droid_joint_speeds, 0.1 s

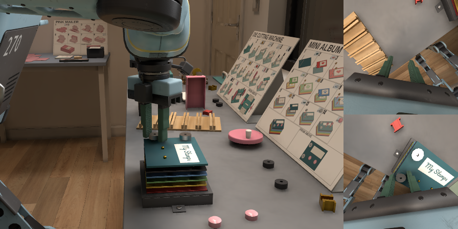R joints 114 30 -105 119 -99 77 -136, 395 -98 93, 0 0 -100, 71 -71 0, 33. L joints 119 37 -104 121 -93 78 -150, 404 132 130, 0 -1 -100, -81 -59 1, 42. Torso joints 418. Base. Camera 343 -842 348, 11 96 -27, 99 -12 0

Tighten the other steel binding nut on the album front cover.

[-0.02, 0.01, 0.02, 0.00, -0.01, 0.01, 0.23, 0.70, 0.00, 0.00, 0.00, 0.00, 0.00, 0.00, 0.00, 0.62, 0.000, 0.000, 0.000, 0.00]
